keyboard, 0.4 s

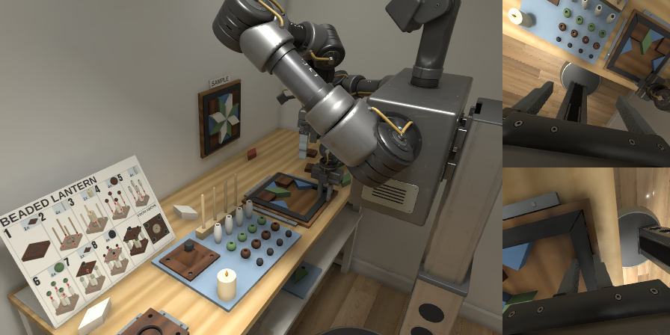R 302 751 1190, 0 100 0, 84 0 -54, 24. L 172 426 935, 0 100 0, 38 0 92, 110. Base. Camera 779, 1 47 88, 100 -3 0

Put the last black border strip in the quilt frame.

R> z40
